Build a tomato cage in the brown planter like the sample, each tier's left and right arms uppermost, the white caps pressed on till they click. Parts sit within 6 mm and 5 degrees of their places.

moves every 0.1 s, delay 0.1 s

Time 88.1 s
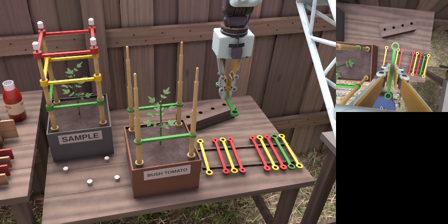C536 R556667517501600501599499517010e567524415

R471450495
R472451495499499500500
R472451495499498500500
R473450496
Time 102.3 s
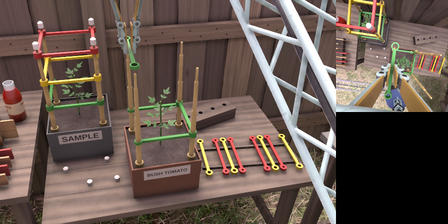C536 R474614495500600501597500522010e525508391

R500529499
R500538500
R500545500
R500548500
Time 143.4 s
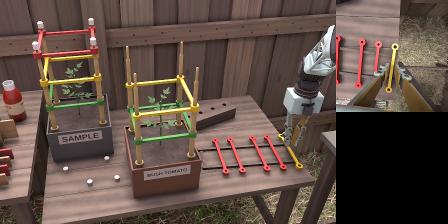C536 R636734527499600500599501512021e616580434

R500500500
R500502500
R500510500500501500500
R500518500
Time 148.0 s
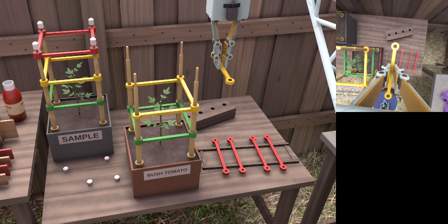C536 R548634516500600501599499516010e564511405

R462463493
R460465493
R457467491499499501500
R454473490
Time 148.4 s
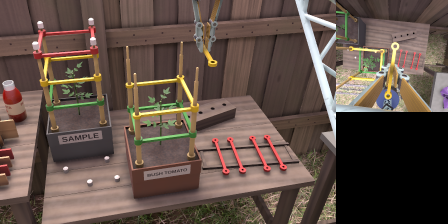C536 R532618514501600501599499517010e555508401

R452482488499499501500
R449490487
R447497486500498501500
R447501486
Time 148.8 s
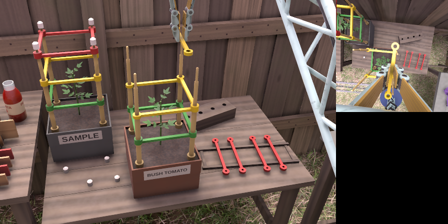C536 R511609510501600500598499518010e545508398

R448504485500498501500
R448505485
R451504486500499501500
R457503487500499501500
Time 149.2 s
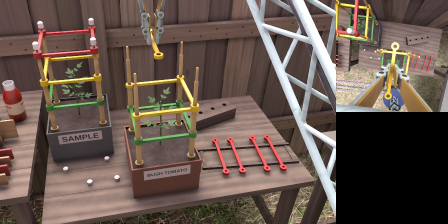C536 R488610505501600500598499521010e532511396

R467504491
R478504494
R488504497
hold
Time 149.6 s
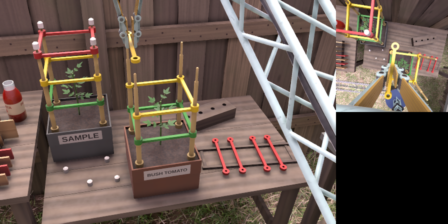C536 R473611501501600500598499522010e524514395

hold
hold
hold
R502501493500499500500
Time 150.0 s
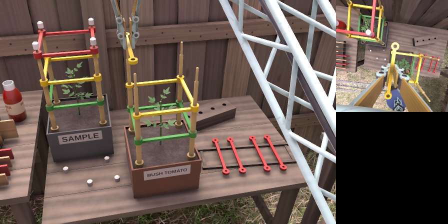C536 R472612501500600500598500521010e524514395

R504502486
R505502483
R504504486
R502512491
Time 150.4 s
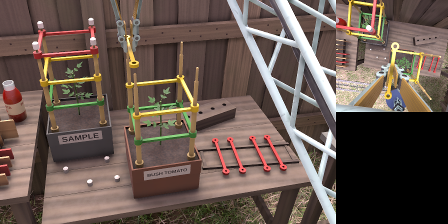C536 R473613497500600501597500522010e525509391

R501519496
R500532500
R500543500
R500551500
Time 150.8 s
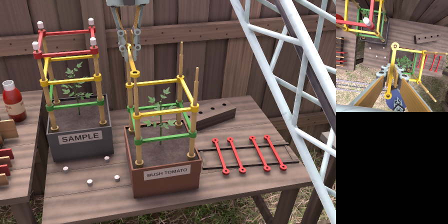C536 R474621494500600500597500522010e525509391

R500553500
R500551500
R500545500
R500534500
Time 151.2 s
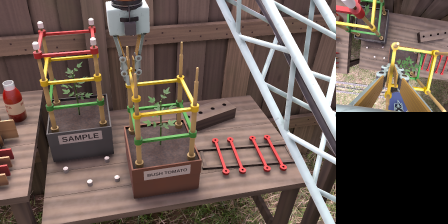C536 R474643494500600499597500522010e523516396

R500523500
R501511499
hold
hold
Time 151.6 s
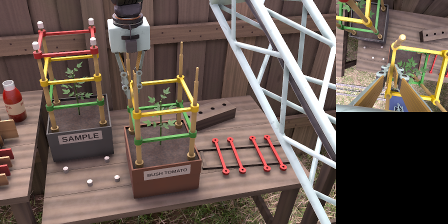C536 R474654494500600500597500522010e522519398

hold
R500500500500500500510
hold
hold
hold
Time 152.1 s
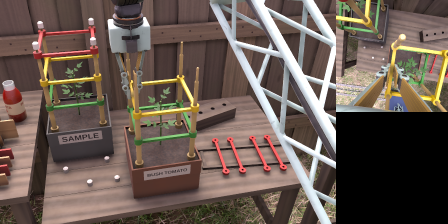C536 R474654494500600500597500522011e522519398

hold
hold
R500498500
R500488500
R501478501
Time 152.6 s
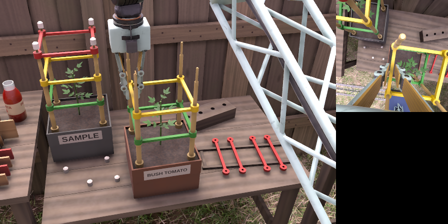C536 R474653494500600500597500522021e522518398

R508474503
R518479506
R532486510
R543492514499501500500
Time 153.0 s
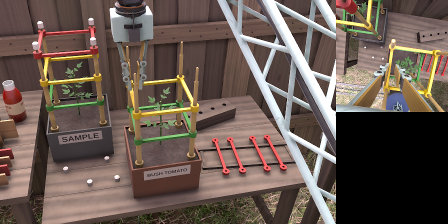C536 R479644495500600501597500522021e527514396

R551497517499502500500
R552498517
R551498516500501500500
R551499516500501499500
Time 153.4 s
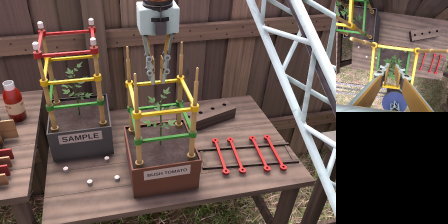C536 R501642501499600500598501521021e540511399

R552501515
R551503515500501499500
R548511515501502499500
R544521514
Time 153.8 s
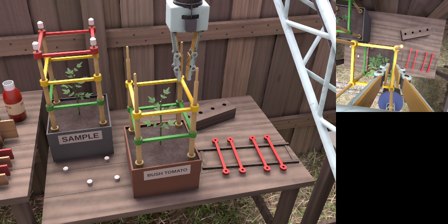C536 R520642506499600500598501520021e549511402

R537534512500501499500
R529543510500502499500
R521549508
R517550506
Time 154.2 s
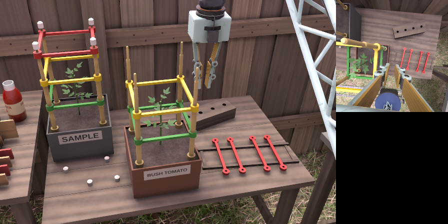C536 R537655511499600499599502517021e557517408

R516551506501501499500
R515551506
R516551506501501499500
R516550506502502499500
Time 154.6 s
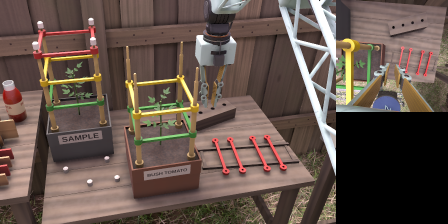C536 R544677513499600499599501516021e560528416

R516550507
R516550506501501500500
R517551506501501500500
R517551506
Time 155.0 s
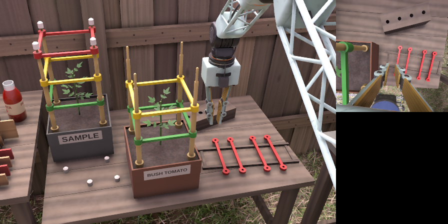C536 R551699515500600499599500514021e563542424

R516551506502501500500
R514550506
R510545504501501500500
R507538502
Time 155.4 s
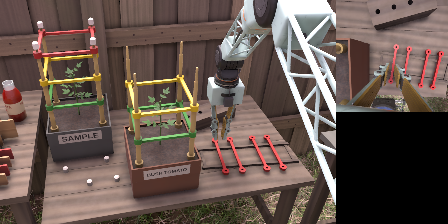C536 R558721518500600499599500513021e567557431

R503528501
R501517501
R500508500
hold
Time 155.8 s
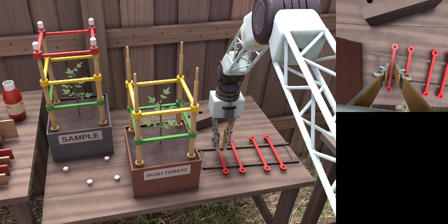C536 R560734518500600499599500512021e567567434

hold
hold
R500509501
R500517501501501500500
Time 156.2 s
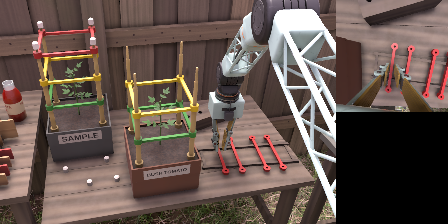C536 R560734518500600500599500512021e567568434

R500520500
R500515499
R500508500
hold
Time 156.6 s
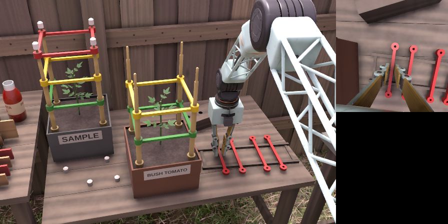C536 R560741518500600500599500511021e567572435

hold
hold
R500500500500500500479
hold
hold
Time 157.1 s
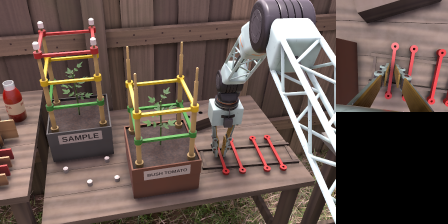C536 R560742518500600500599500511021e567573436

hold
hold
hold
R500498500
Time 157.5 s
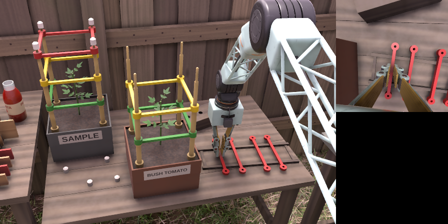C536 R560742518500600500599500511011e567573436

R500487500
R500473500
R499457499499504500500
R498449498499509500500
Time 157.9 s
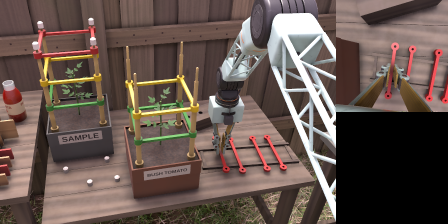C536 R560736518500600501599500511010e567568434

R496444497498512500500
R495444496498513500500
R495445496498514500500
R496444496499515500500
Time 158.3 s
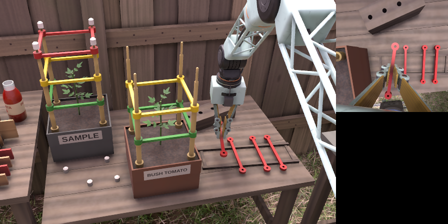C536 R558711517500600501600500493010e567546426

R496443497498515500500
R495444497498514500500
R495444497498514500500
R495444497499514500500
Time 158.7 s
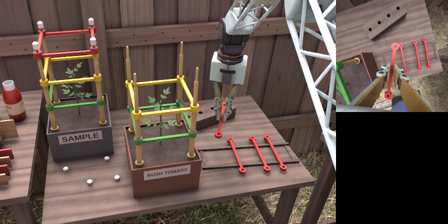C536 R557690516500600501597501474010e567534421

R495444497499514500500
R494445497498514500500
R491445497498515500500
R488447495499515500500
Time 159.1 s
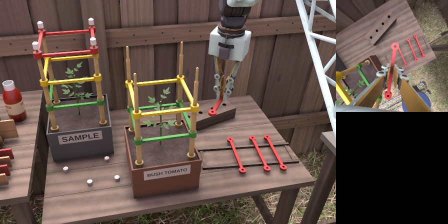C536 R554666514500600501589501454010e566521412

R483449491499516500500
R478451487499517500500
R472456483499518500500
R467460479499518500500
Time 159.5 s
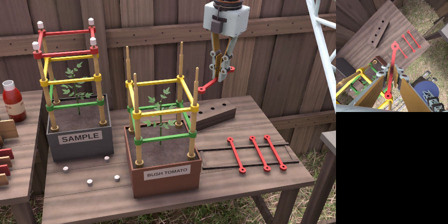C536 R548643511500600501575501434010e563510404

R465464476499517500500
R465466474498516500500
R466467471498516500500
R467469468499516501500
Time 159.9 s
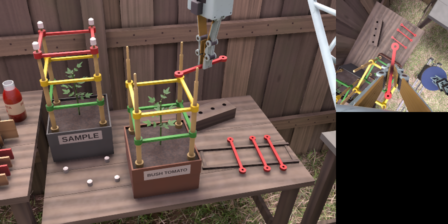C536 R533627502501600501556501417010e556499393

R469471464499515501500
R473473461498514501500
R478480461498513501500
R484486464498512500500
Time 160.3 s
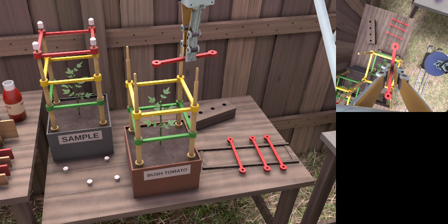C536 R519615488500600502535501406010e550489380

R491494473498508500500
R495500483498505500500
R498503493
R500501498
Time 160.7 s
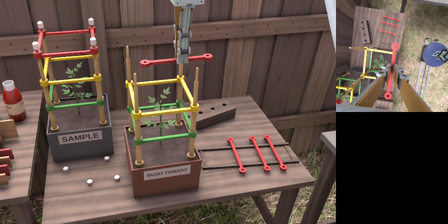C536 R513611476501600501523501403010e549482372

hold
hold
R494501499
R487502497
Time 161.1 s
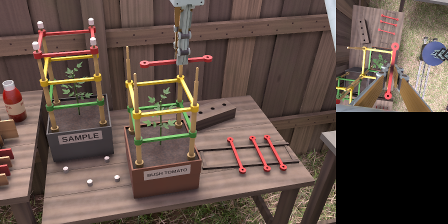C536 R513611475500600500522500402010e549482372

R484504496
R486505496
R491506497500500501500
R495508498
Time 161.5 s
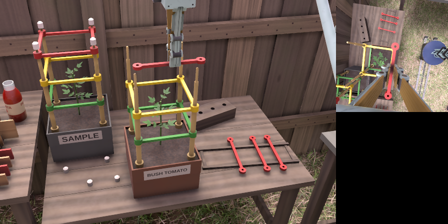C536 R508613474501600500522500402010e546483372

R498511500
R499514500
R500521500
R501528500
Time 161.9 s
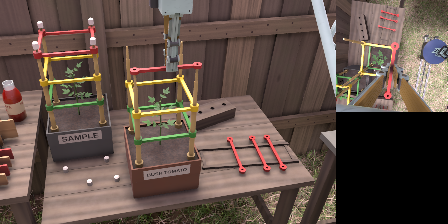C536 R506617474500600500522500402010e545485373

R500528500
R500520500
R500509499
hold
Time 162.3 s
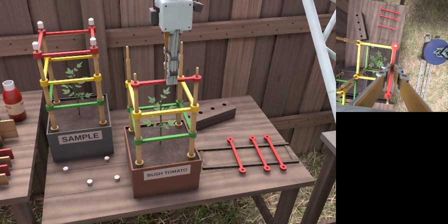C536 R506628474500600500522500402010e544488377

R500501500
hold
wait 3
R500501500500500500510
hold
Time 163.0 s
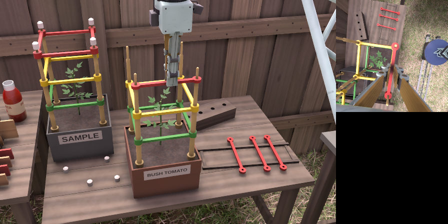C536 R506629474500600500522500402010e543488377

hold
hold
hold
hold
R500494500
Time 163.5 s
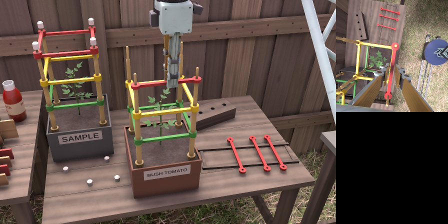C536 R506629474500600500522500402021e543488377

R500483500
R501476505500499500500
R502480515500496500500
R506493528500492500500
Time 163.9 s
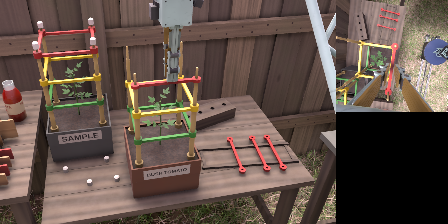C536 R506623474500600500523500403021e544486375

R511509539499489500500
R518521543500486500500
R525531541500483500500
R532534532501482500500
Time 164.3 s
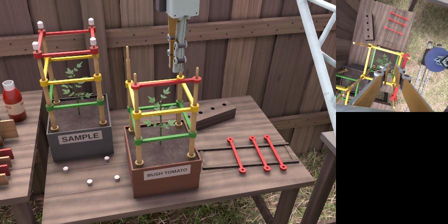C536 R512625489500600499537499407021e546495386

R536538526502483501500
R537540520502483501500
R538541517502483500500
R536544515502483499500
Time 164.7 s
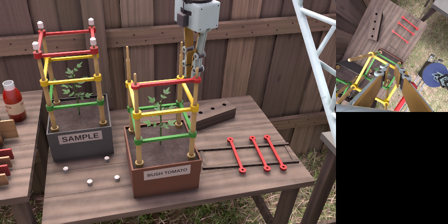C536 R526639500499600499560500420021e552504397

R534545514501483499500
R532546513501483500500
R529548513501483500500
R527548512502483500500
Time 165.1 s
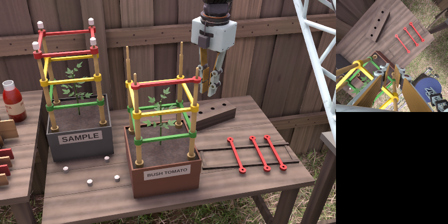C536 R541659505499600499578500438021e559514406

R525550513502483499500
R526551512501483499500
R525550512501484499500
R525551512502484500500
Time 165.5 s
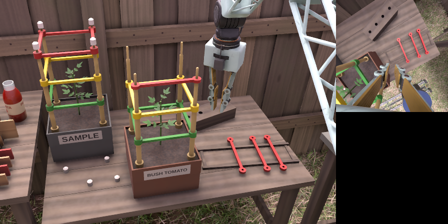C536 R552679510500600499591500459021e564526416

R525550512502484500500
R525550512502484500500
R526550513501483500500
R526550513501483500500
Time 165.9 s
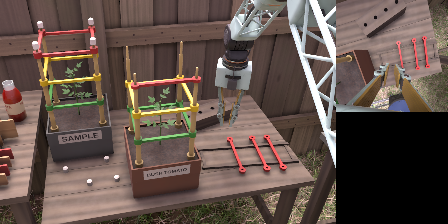C536 R563701514499600499598500482021e570541424

R526550512502484499500
R522548510502486499500
R515544508502490500500
R510538505502494500500
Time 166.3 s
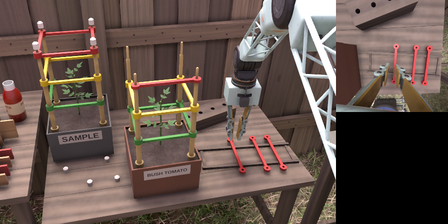C536 R574721519500600498600500506021e577559432

R505526502
R501516500
hold
hold
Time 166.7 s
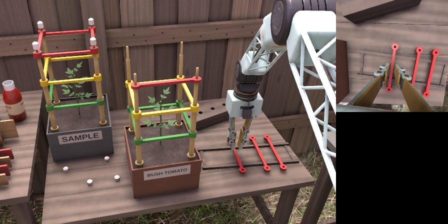C536 R577734520499600499599501511021e579568435

hold
R500500500
R500505500
R500513500
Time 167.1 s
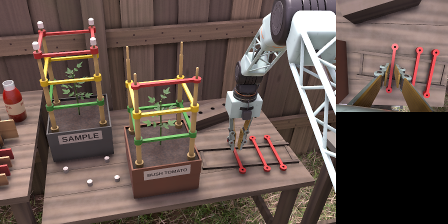C536 R577734520500600500599500511021e578568435

R501519500500499500500
R501518500
R500511500
R499505500
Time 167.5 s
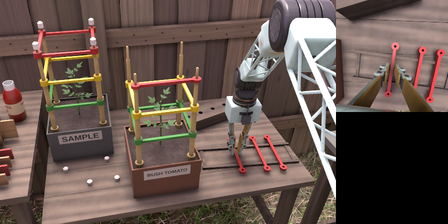C536 R577741520500600499599500512021e579573436

hold
hold
hold
R500500500500500500479
hold
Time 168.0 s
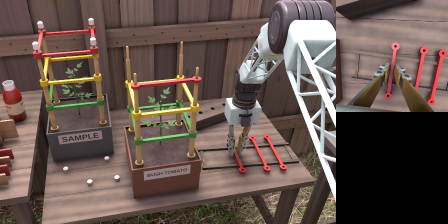C536 R577742520500600500599500512021e578574436

hold
hold
hold
hold
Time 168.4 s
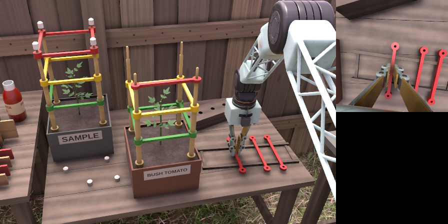C536 R577742520500600500599500512010e578574436

R500494500
R500481500
R498466500500502500500
R494453499500506500500
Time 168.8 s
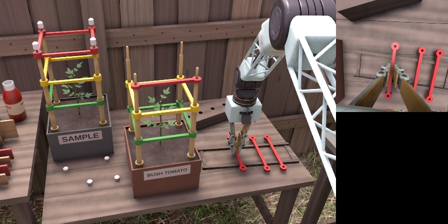C536 R577737520500600501599500512010e578571436

R489448498499510499500
R486445497498512499500
R484446497498514500500
R483446496498514500500
